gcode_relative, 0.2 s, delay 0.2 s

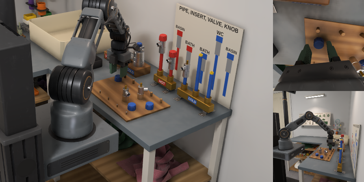R 487 322 813, 0 1 -100, 26 -97 -1, 47. Base. Camera -546 -1057 1667, 56 67 -48, 79 -62 5

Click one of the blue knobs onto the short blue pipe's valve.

G91 G1 X-0.1 Y0.1 Z-12.1
